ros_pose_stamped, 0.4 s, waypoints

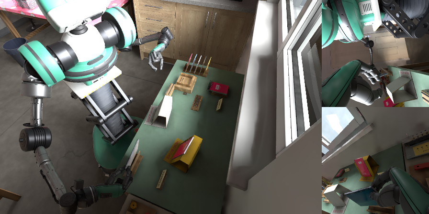R 537 -221 126, -39 85 -34, 92 36 -16, 0, tips 15 41 124, 24 55 126, 6 55 125, -10 40 60, -21 39 55. L 247 270 179, 73 -44 -52, 42 89 -16, 18, tips 15 -30 124, 24 -63 126, 6 -64 125, -10 -40 66, -21 -39 59. Base. Camera 821 -292 843, -44 44 -79, 73 68 -2
right_pose: {position: {x: 0.5367, y: -0.2208, z: 0.1262}, orientation: {x: -0.500, y: -0.650, z: -0.266, w: 0.507}}
right_gripper: {position: 0.0000}
right_thumb: {thumb_x: 0.0148, thumb_y: 0.0408, thumb_z: 0.1239}
right_index: {index_x: 0.0235, index_y: 0.0547, index_z: 0.1258}
right_middle: {middle_x: 0.0063, middle_y: 0.0554, middle_z: 0.1249}
right_ring: {ring_x: -0.0096, ring_y: 0.0400, ring_z: 0.0604}
right_little: {little_x: -0.0208, little_y: 0.0394, little_z: 0.0545}
left_pose: {position: {x: 0.2473, y: 0.2702, z: 0.1793}, orientation: {x: 0.154, y: 0.859, z: -0.176, w: 0.456}}
left_gripper: {position: 0.0180}
left_thumb: {thumb_x: 0.0154, thumb_y: -0.0304, thumb_z: 0.1243}
left_index: {index_x: 0.0238, index_y: -0.0632, index_z: 0.1256}
left_middle: {middle_x: 0.0061, middle_y: -0.0635, middle_z: 0.1252}
left_ring: {ring_x: -0.0098, ring_y: -0.0401, ring_z: 0.0659}
left_little: {little_x: -0.0211, little_y: -0.0391, little_z: 0.0594}
base: {forward: 0.0000, left: 0.0000, turn_left: 0.000}

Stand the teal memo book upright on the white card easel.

right_pose: {position: {x: 0.4998, y: -0.1543, z: 0.1693}, orientation: {x: -0.527, y: -0.737, z: -0.175, w: 0.385}}
right_thumb: {thumb_x: 0.0179, thumb_y: 0.0611, thumb_z: 0.1155}
right_index: {index_x: 0.0214, index_y: 0.0432, index_z: 0.1208}
right_middle: {middle_x: 0.0058, middle_y: 0.0468, middle_z: 0.1209}
right_ring: {ring_x: -0.0096, ring_y: 0.0405, ring_z: 0.0577}
right_little: {little_x: -0.0210, little_y: 0.0404, little_z: 0.0518}
left_pose: {position: {x: 0.2477, y: 0.2701, z: 0.1793}, orientation: {x: 0.154, y: 0.859, z: -0.177, w: 0.456}}
left_gripper: {position: 0.0178}
left_thumb: {thumb_x: 0.0155, thumb_y: -0.0298, thumb_z: 0.1243}
left_middle: {middle_x: 0.0061, middle_y: -0.0631, middle_z: 0.1252}
left_ring: {ring_x: -0.0098, ring_y: -0.0409, ring_z: 0.0661}
left_little: {little_x: -0.0209, little_y: -0.0391, little_z: 0.0596}
base: {forward: 0.0000, left: 0.0001, turn_left: 0.000}
